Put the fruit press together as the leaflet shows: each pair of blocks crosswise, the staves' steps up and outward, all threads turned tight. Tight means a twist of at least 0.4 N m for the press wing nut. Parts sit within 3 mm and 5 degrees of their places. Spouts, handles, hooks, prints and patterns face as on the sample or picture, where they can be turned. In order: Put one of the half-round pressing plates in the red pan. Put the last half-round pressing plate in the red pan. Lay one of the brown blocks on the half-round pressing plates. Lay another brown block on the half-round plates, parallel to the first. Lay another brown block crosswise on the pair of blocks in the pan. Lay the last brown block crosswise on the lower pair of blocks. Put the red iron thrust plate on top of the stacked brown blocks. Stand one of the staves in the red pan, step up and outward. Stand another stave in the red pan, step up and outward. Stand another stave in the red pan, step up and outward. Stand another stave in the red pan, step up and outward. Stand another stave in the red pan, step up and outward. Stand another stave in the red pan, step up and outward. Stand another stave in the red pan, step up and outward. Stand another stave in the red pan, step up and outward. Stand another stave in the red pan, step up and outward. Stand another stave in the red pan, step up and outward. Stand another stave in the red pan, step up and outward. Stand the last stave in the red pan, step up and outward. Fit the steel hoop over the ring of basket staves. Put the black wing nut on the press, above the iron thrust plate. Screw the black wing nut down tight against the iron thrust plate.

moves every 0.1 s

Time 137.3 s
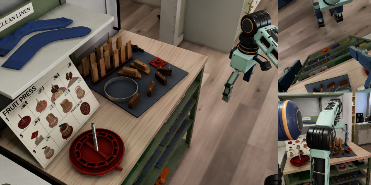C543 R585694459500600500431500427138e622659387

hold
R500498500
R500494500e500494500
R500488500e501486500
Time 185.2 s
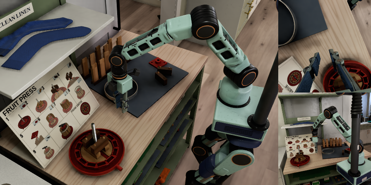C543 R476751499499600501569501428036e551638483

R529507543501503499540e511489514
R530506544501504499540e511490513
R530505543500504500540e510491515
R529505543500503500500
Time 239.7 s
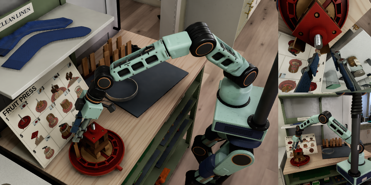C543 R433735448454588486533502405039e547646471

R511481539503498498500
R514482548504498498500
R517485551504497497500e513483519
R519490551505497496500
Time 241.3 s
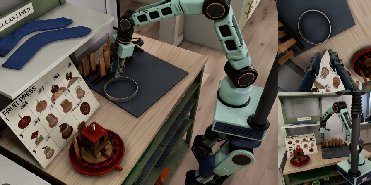C543 R470727534477597507554518418027e563628500

R521504550507496493500
R520504550507496493500
R519505552506497492500
R517505553506497492500
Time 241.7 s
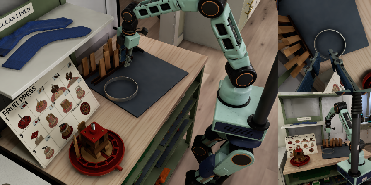C543 R479728553486598514560520422027e560629505

R515505554507497491500e482511509
R513505554507497491500e477515510
R510506555507496490500
R506507555507497489500
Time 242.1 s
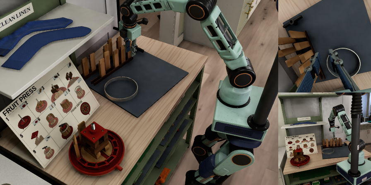C543 R486731580501597524567517428027e551636511

R502507555508497488500
R498508554508497487500
R496508555508497486500
R494509551507498487500
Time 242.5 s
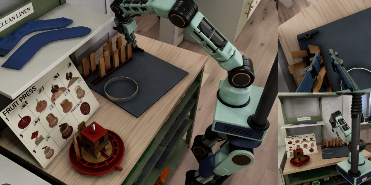C543 R487733601517593533572511432027e536651522

R492507541506498490500
R493504527504498493500
R496501511
R499500502
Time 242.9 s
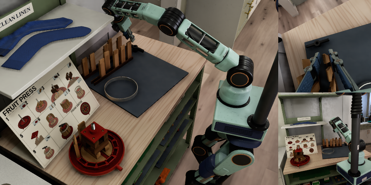C543 R484736616530587539575504434027e529665532

R500499499501500501500
hold
hold
R500507500
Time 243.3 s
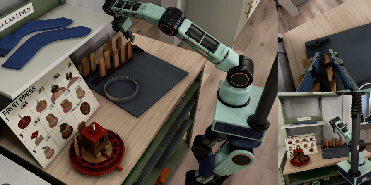C543 R484736616529587540575505434027e529664531

R500514500500501500500
R499517500
R499515500
R500509500
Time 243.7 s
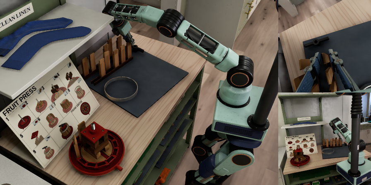C543 R484742617530587539574505433027e528667531

hold
hold
R500500500500500500473
hold
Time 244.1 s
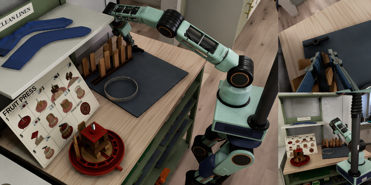C543 R484743617529587539575505434019e528667531

hold
hold
hold
hold
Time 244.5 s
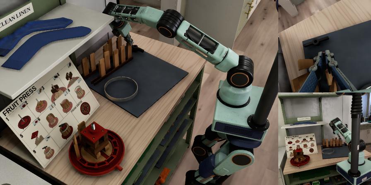C543 R484743617529587539575505434007e528667531

R500498500
R500490500
R501481498
R505479491498498501500
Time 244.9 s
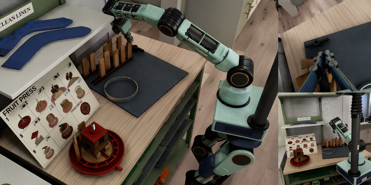C543 R485738616529587539575505434007e529665531

R509481481497495503500e514469480
R512481468496492504500e522457470
R515480456495490504500
R513482450495489504500
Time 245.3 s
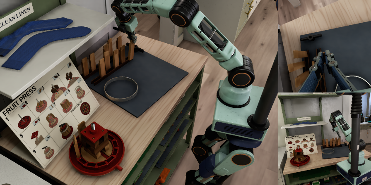C543 R490730600518591537583507444007e539647519

R510485449495489503500
R507487446495489503500
R506489446496489502500
R503491445496489502500
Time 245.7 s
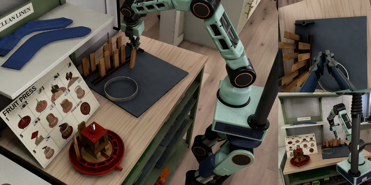C543 R493725577507594534591508459007e555632508

R501493446497490501500
R499494445497490501500
R497495446497490501500
R496496446498490501500
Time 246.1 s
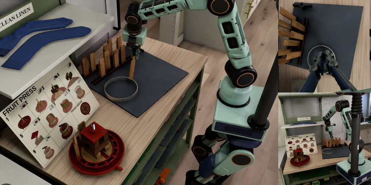C543 R491722553499595531596509474007e568626502

R495497446499490500500
R494497444499489500500
R493498445498489500500
R493499446498490500500e507499488
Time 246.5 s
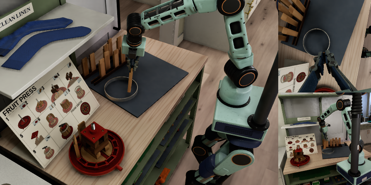C543 R488721528494595529599509489007e573624498

R492499446499490501500
R491499444499490501500
R491499446500490500500
R490500447500489500500
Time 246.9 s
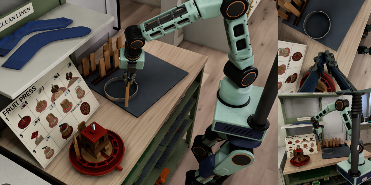C543 R483721504489595528599510505007e574624493

R489501447500489500500
R489501446500490501500
R488501447500490501500
R488501446500489500500
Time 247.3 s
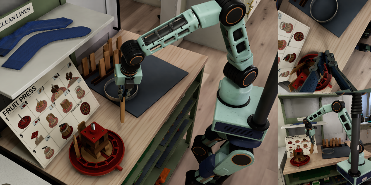C543 R478721481484595527597510521007e570627486

R487502447500489500500
R485502447501488501500e487513476
R484502448502488501500
R482503449502488501500
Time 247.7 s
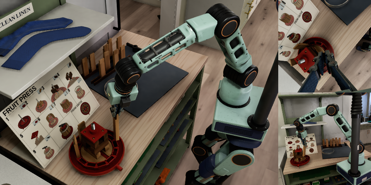C543 R472722460480594526593510536007e563633476

R480504451502487501500
R476505453503487501500
R472507456504486502500
R467510464505486502500
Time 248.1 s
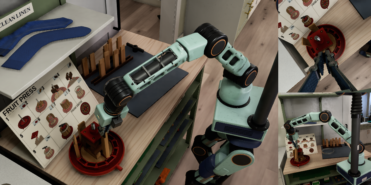C543 R459724437473592527582507557007e553644465

R463512475506486502500
R460515489506486502500
R459516501506487503500
R462515510506490503500
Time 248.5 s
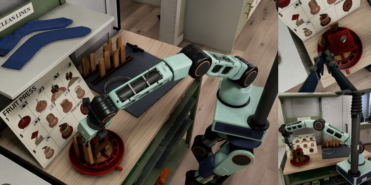C543 R442731434466589531569502572007e541660459

R469512513505493502500
R483506509503496502500
R495501504501498501500
hold
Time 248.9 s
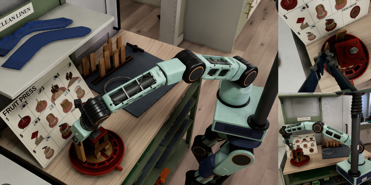C543 R436733437463587532565500576007e537666459

hold
R499501500
R500502500
R500504500
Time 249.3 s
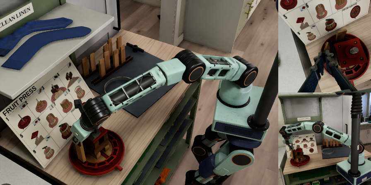C543 R436734437463587532565500576007e537666459

R500505500
R500505500
R500505500
R500505500
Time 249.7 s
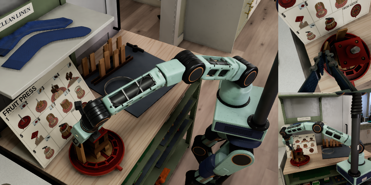C543 R436736437463587532565500576007e537667459

R500505500
R500505500
R500505500
R500505500
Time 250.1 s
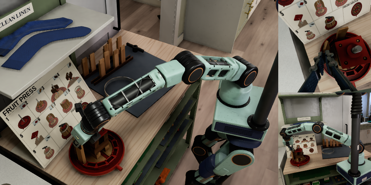C543 R436738437463587532565500576007e537667458

R500505500
R500505500
R500504500
R500504500
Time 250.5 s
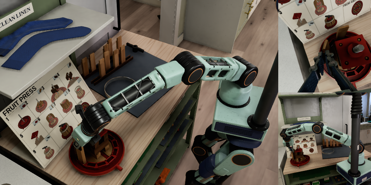C543 R436740437463587532565500576007e537667458

hold
hold
R500501500500501500510
R500501500500501500507
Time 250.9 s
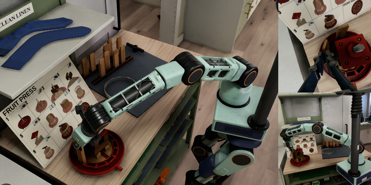C543 R436741437463587532566500575013e537668458

R500500499500500500500
hold
R501498499
R504490497
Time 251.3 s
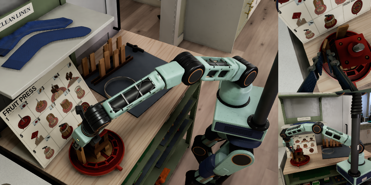C543 R436740436463587532566500575014e537668458

R507482495
R506481500499502501500
R502483509497506502500
R499482522495511503500
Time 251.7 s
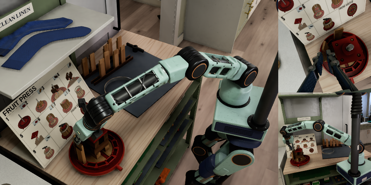C543 R438732438463587532570504571014e539663459

R499481532493514504500
R501482536493515505500e511474515
R502484537493516505500
R504487537492516505500
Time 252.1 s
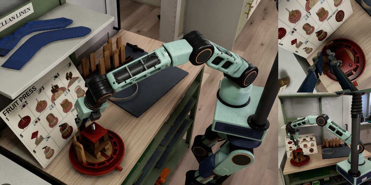C543 R439725454463588531584517552014e544652466

R505490539493516505500
R507491540493517505500
R508493539493517505500
R509494540493517505500
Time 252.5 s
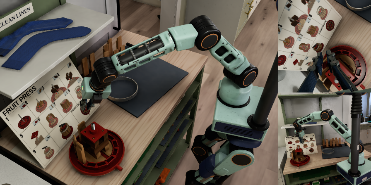C543 R442721472463588530592529527014e549642474

R510495539492516504500
R511497540492516504500
R512498541493516505500
R513499540493517505500
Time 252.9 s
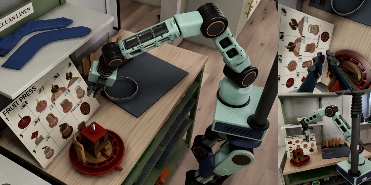C543 R448720489463589528592538499014e556635482

R514500539493517504500
R514501541493517504500
R514502541493516504528e512491511
R514503541493516504500
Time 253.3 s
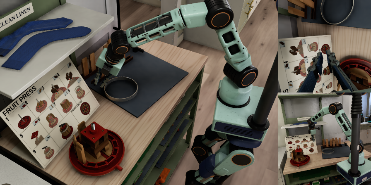C543 R454721507464589527586543472017e562630488

R513503540493517504500
R513504541493517504500
R513505540493516503500
R512505540493516503500
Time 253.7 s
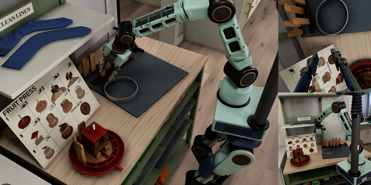C543 R461723525466590526573543446042e565628493

R511506540493517504500
R511507540494517503500
R510506540494517503500
R509507541493517503500
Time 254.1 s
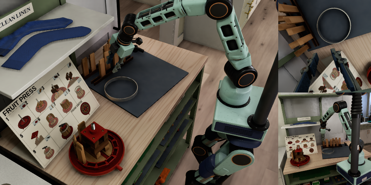C543 R466726543467591526553540425042e565627498

R508507541493517503500
R507506541493517503500
R506506540494517503500e490505510
R506506540494517503500e488506510
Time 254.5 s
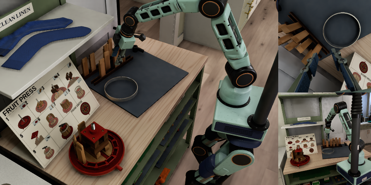C543 R469728561469592524530533411042e561629504

R505506541494517503500e486508513
R503506541493517503500
R502506540494517502500
R502506541494518502500
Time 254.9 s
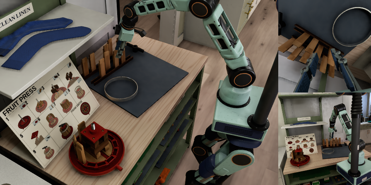C543 R471731579472593523503525403042e555633511

R501505541494518502500
R501505541494518502500
R500505541494518502500
R499505541495517502500
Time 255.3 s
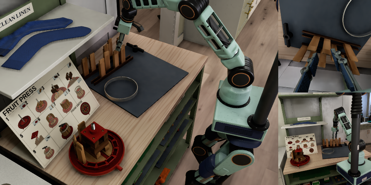C543 R472733595475595521479516403042e547640520

R498505541495517501500
R497505540494518501500
R497504540495518501500
R497504542495518501500
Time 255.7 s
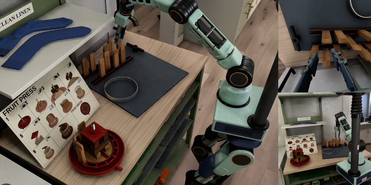C543 R471735613479596519454508412042e540651533

R497504541495517502500
R497504535496515501500
R497502526498512501500
R497501514499506501500
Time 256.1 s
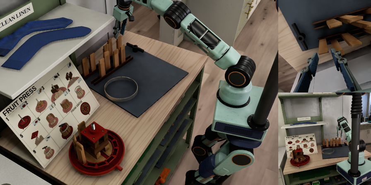C543 R470737629483597517434501425042e537666547

R499500505
hold
hold
R498508501
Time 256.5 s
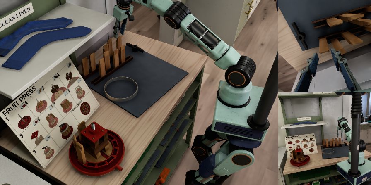C543 R470737629482597517434501425042e537667549

R496517503
R496521504
R496519503
R498510501
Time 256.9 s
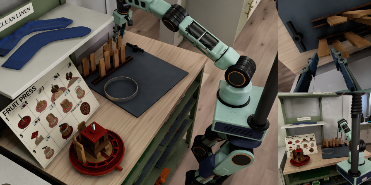C543 R468745630482597517434501425042e535671550

hold
R500500500
R500500500500500500460
R500500500500500500460
R500500500500500500460
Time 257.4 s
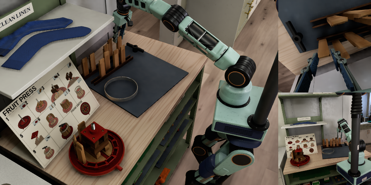C543 R468745631482597517434501425036e535672550

R500500500500500500464
hold
hold
R500498500
